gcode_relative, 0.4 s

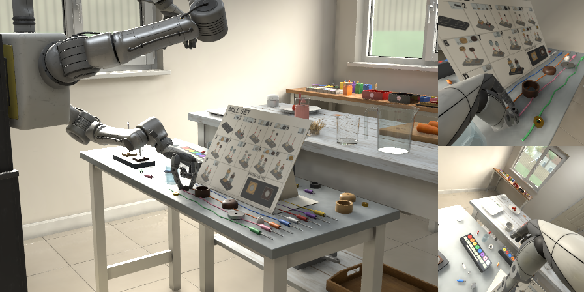R 543 -148 475, 0 0 -100, 100 0 0, 104, tips 9 -10 133, 25 112 135, 7 113 135, -11 113 131. L 425 -312 17, -29 -38 -88, -79 61 0, 7, tips 16 -34 134, 17 -66 136, 7 -47 73, -11 -44 64. Base. Camera -746 -1567 529, 71 67 -22, 68 -73 0

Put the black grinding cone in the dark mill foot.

T2 G91 G1 X2.6 Y3.2 Z38.3 A0.0 B0.1 C-2.0 S0.0
T2 M100 (index) 1.0 1.0 0.1
T2 M100 (middle) 0.1 -0.1 -3.2
T2 M100 (ring) 0.0 -0.3 -2.0
